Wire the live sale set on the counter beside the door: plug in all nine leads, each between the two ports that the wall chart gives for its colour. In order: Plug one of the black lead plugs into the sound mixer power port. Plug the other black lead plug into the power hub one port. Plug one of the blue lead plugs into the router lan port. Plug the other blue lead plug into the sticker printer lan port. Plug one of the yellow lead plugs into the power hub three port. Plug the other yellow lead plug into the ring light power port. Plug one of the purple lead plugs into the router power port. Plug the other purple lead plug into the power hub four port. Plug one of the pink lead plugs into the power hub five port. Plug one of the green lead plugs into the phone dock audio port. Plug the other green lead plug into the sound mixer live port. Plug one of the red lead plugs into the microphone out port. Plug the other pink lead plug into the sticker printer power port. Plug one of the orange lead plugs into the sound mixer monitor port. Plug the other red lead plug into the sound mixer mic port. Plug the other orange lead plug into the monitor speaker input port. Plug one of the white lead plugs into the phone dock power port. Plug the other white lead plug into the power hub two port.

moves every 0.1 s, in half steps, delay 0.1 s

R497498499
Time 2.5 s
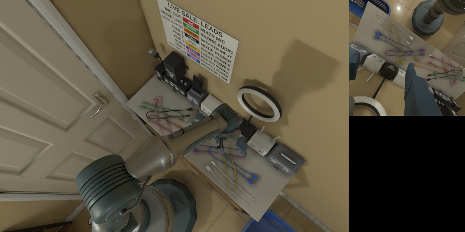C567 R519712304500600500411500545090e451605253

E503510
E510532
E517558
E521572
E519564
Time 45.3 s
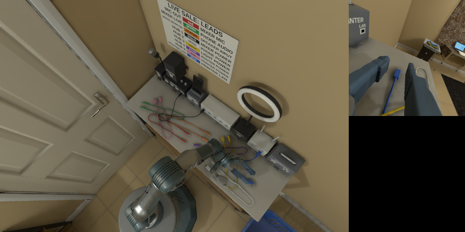C567 R558785268569533436435490425039e465693268

R502502499499500503483
R515512494
R526522489
R521526489501498502500
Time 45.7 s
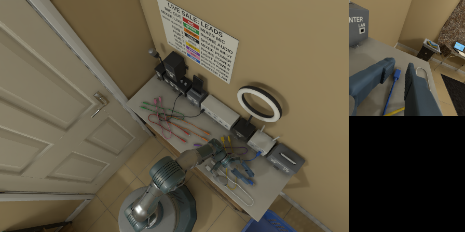C567 R559786267569533436435489425022e467694269

R510526492
R501520493
R498518496
R497516499
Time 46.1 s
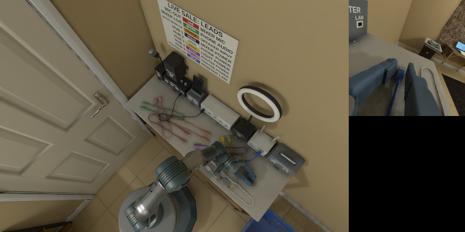C567 R563792265569534436436489424022e471697269

R497514499500500500477
hold
R497512499
hold
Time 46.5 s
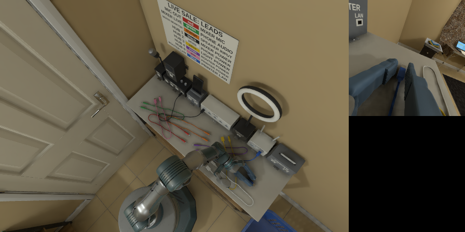C567 R563794266570533437436491424020e472698270

hold
hold
hold
hold
R493498494
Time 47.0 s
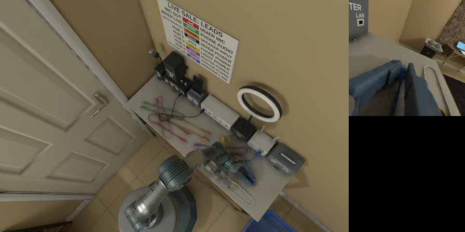C567 R563794266570533437436490424013e472698270

R494484496500500504500
R501468497507492512500
R512460502516484519500
R516462502521476526500
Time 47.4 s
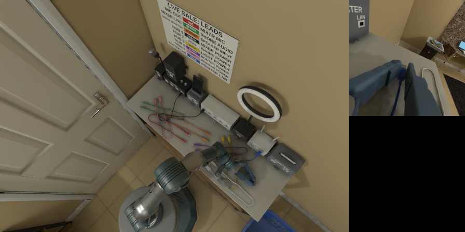C567 R564790266570539440439489422013e470695268

R521470504520470529500
R526476505519466527500
R530480507519462523500
R531482507518460518500
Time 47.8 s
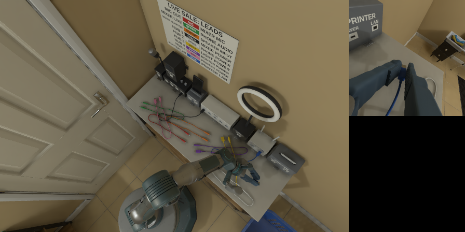C567 R569785267571560462460490409013e462686255

R533484506516458514500
R534488505515458511500
R535490505513456506500
R535494505510456501500
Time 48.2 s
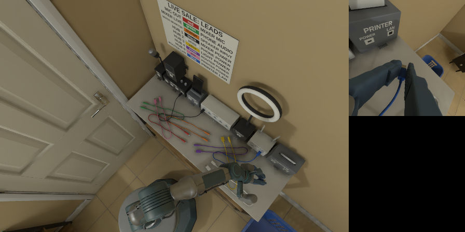C567 R577782268571569490490497401013e459682246

R534496505510456498500
R536498505508456492500
R538500505509456489500
R538504506508456487500
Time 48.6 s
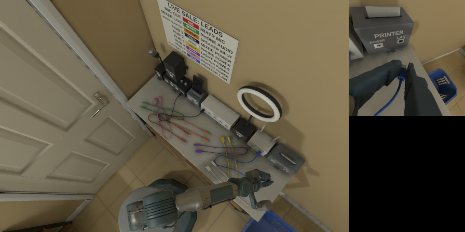C567 R584782269572567518522502402013e462683240

R538502506510458484500
R535504508510458480500
R535504509510460474500
R533506511510462469500
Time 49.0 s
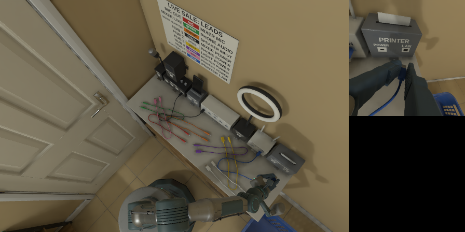C567 R592783271570557544551503414013e471687235

R532506512508464466500
R528508515508468464500
R525506517508474467500
R513502510506486479500
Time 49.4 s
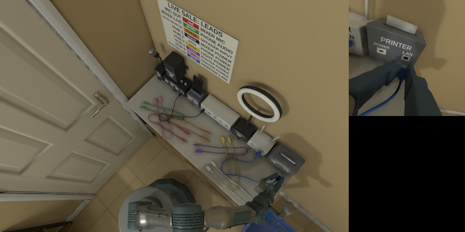C567 R599786274568537563570493429013e484696230

hold
hold
hold
hold
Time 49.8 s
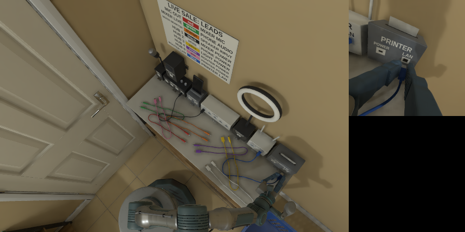C567 R600786275567532567572490432013e488700230

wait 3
R505494504504498500500
R510490510507498501500
R513492511506498499500
R509496511
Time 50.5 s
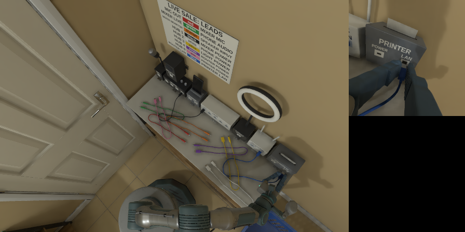C567 R602785276566530568573493432013e489701230

R507498508
R504496507
R504496507
R504496507
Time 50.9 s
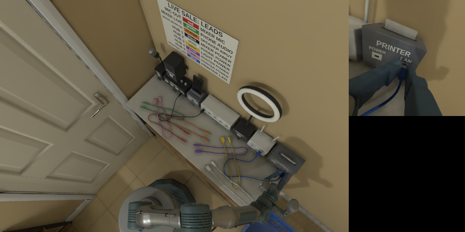C567 R604785278566529569573493432013e490702230

R504496507504500495500
R506494506510500490500
hold
R505494504
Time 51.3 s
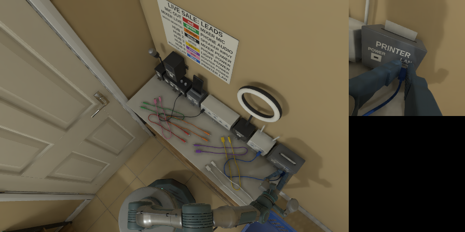C567 R604785279567524570573493432013e492704231

R505494504501502497500
hold
hold
hold
R506492508506500495500
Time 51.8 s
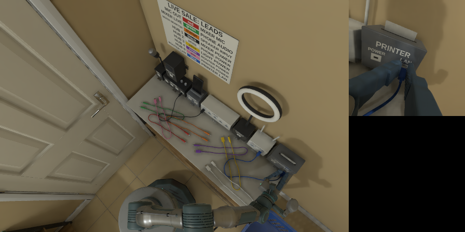C567 R604785279567524570573493432013e492704231

R506492508509500491500
R506492508
R503494507502502495500
hold
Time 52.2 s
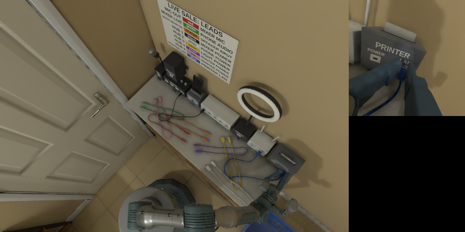C567 R605785279568519571573493432013e494706230

R505494507
hold
R505494507503500497500
R505494507508500492500
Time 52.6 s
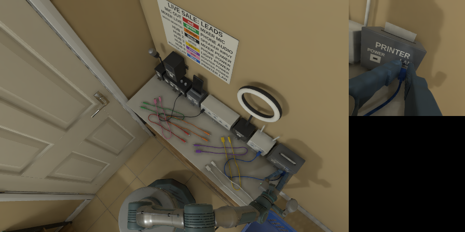C567 R605785279568519571573493432013e494706231

R505492507509500492500
R508492510
R512494515
R517494519498502501500
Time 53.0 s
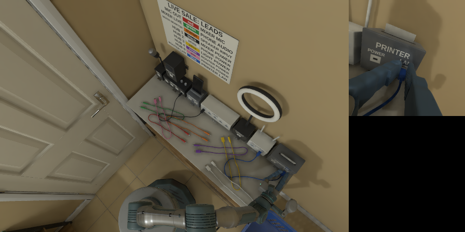C567 R605785279568514572573493432013e495707230

R519496523495502504500
R519496521
hold
hold
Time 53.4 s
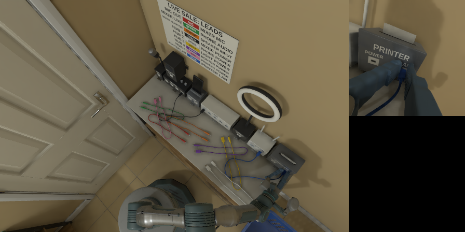C567 R606784281568518571573493432013e494706231

R502498505
R497498499
R497498497
hold
hold
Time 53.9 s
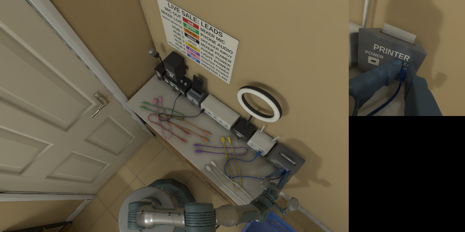C567 R606784281568517571573493432013e494706231

R497498499500500500510
R499496498500500500507
R496488495
R491474489
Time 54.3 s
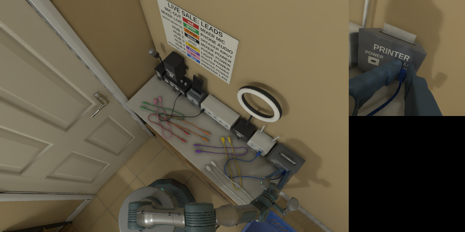C567 R606784281568517571573493432018e494706231

R485460485
R482456484499500498519
R477458477500500496500
R469464467501502493500
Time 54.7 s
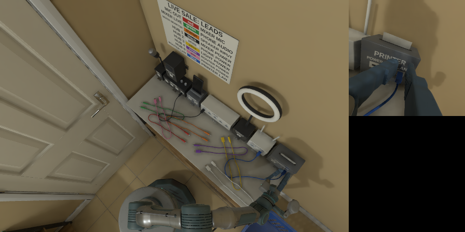C567 R604778278569517571572493431020e490702230

R456480454501502496500
R447496447499500502500
R455510454499498504500
R467516468499498504500
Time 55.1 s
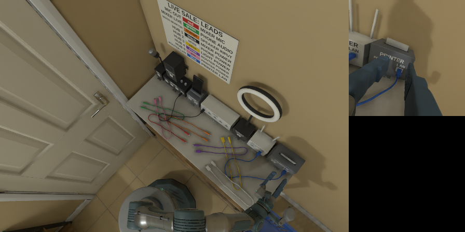C567 R596774269570516570571491431039e484696226

R484514484
hold
hold
hold
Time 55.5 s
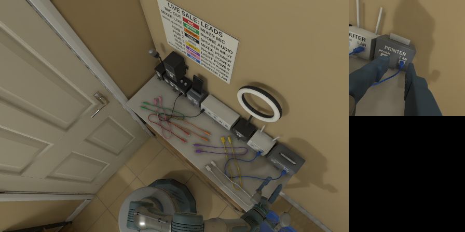C567 R592777265569518570572492431039e483696223

B500501500
B502507500
B505517500
B509530500
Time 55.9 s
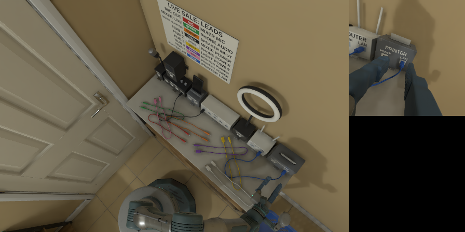C567 R591777266569518570572493431039e482696224

B512542500
B514552501
B516559501
B517562500
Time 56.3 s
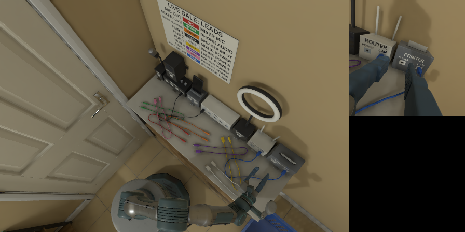C567 R576777279569518571572492432039e470695235

B518563500
B517561501
B515556501
B513548500
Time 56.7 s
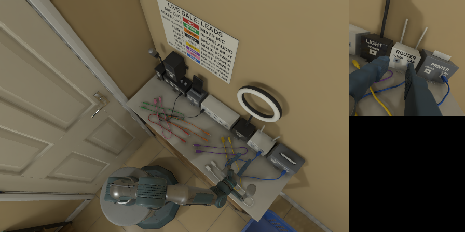C567 R557777298569518571572492432039e451696254

B511537500
B507525500
B503512500
hold
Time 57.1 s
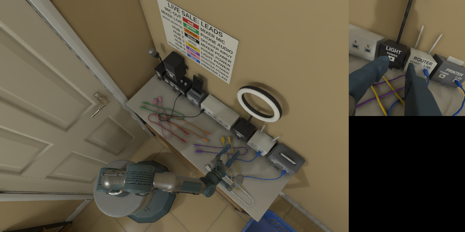C567 R546777308569518570572492431039e438696265

hold
hold
hold
R490484513500486496500
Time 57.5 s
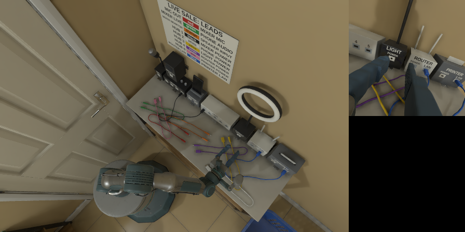C567 R546777307569518571572492431039e438696266

R484476526500470494500
R479484540499458496500
R474498549498452498500
R470512554494450500500
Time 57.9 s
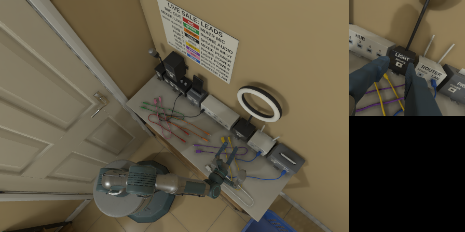C567 R543775314552517584585490449039e440698264

R466518555492448500500
R464524553490446501500
R466528548485446501500
R471532538483452502500
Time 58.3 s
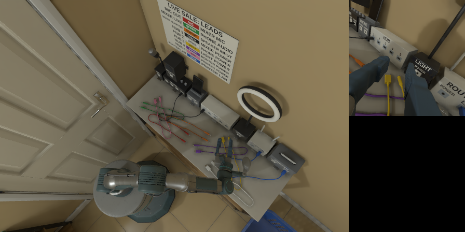C567 R537779325517524596598488485039e448706266

R479532527482458503500
R486520514489474502500
hold
hold
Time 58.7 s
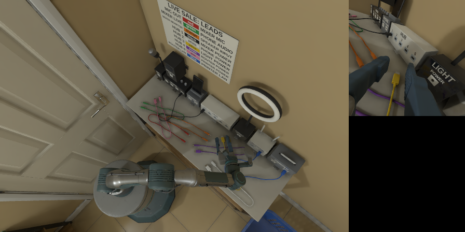C567 R533785330493534594599490511039e456715269

hold
R497518503501502498485
R494536504501504498500
R495538507
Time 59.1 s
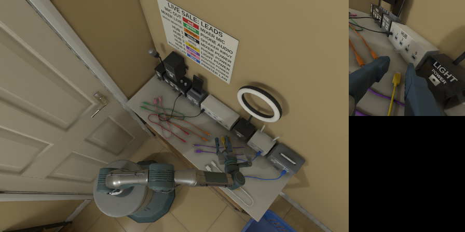C567 R533788330494533594599489510032e456715269

R496528505500502500500
R496522505
R497516501500500500475
hold
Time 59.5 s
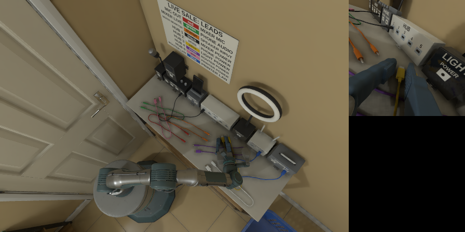C567 R532793331495533594599489509022e457718269

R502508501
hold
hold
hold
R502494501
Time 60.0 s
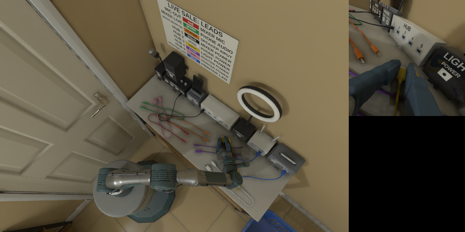C567 R532794331495533594599490509015e458719270

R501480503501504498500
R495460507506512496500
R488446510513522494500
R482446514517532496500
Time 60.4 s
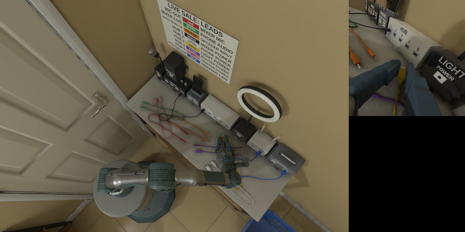C567 R533789332501530595599488503015e456716270

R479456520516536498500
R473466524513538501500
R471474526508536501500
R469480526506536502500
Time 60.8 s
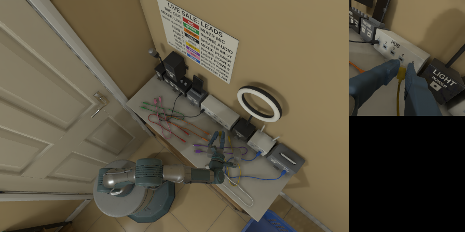C567 R528781337527520594596488475017e445703272

R467488527501534502500
R467494529497532504500
R468498530496528504500
R470504530494526502500
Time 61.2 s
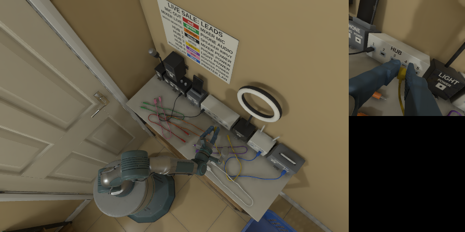C567 R522779343548520585588490453015e434693278

R472510529492526503500
R476514530491526505500
R482514530491524506500
R490514530491520505500
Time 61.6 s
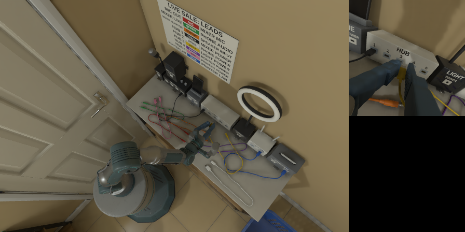C567 R517782349563526574578489438015e425688285

R498514526493516505500
R502508516494510502500
R500502504
R497496499500500500500
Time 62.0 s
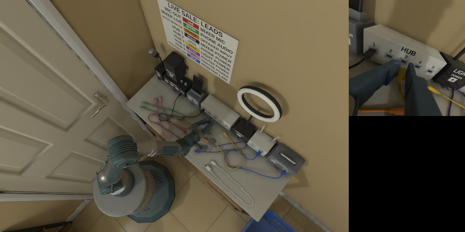C567 R517785354569530566571488431015e423687290

R497496499
hold
hold
hold
R503498507490500518500
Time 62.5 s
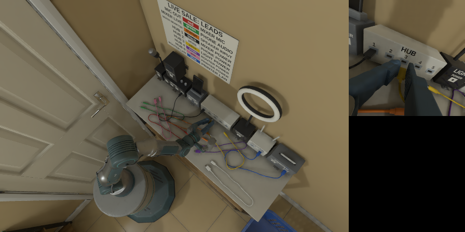C567 R517785354569530566571488431015e422687290

R508498514480502533500
R509494511482504526500
R507494507
R506498508
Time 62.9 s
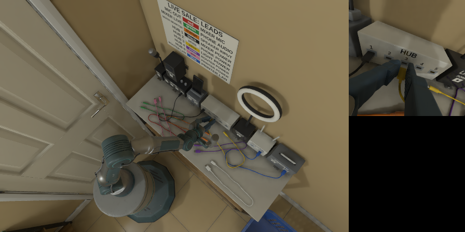C567 R519785356564547561572493431015e419685290

R506498508
R505496506
R505496506
R503494508506500495500
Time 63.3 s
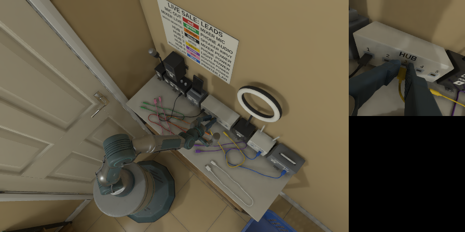C567 R521785358564547561572493431015e420686291

R503494508510500490500
R504492505508500491500
hold
R502492503503500498500
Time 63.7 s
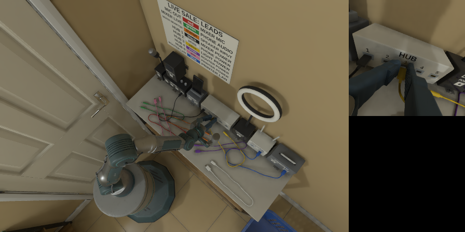C567 R521785358565542563572493431015e421687292

hold
hold
hold
R502490506519500482500
R502486506534500468500
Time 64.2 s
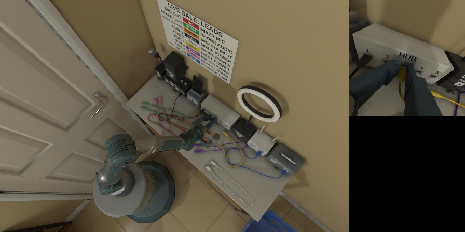C567 R521785358565542563572493431015e421687292

R503486505528500473500
R507488507
R510490513500500500500
R513492515495500503500
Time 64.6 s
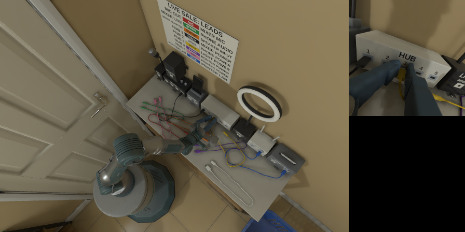C567 R521784358569523568571494430015e427691293

R511492514497500502500
R497498499500500500500
hold
hold
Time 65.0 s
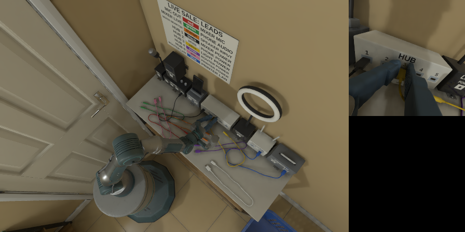C567 R522784359569525568571494430015e427691293

hold
hold
R498498501500500500510
R500498500500500500505
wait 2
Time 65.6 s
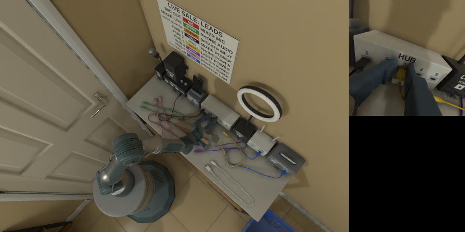C567 R522784359569525568571494430025e427691293

hold
hold
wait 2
R499504498506496494500
R497508499512492486500
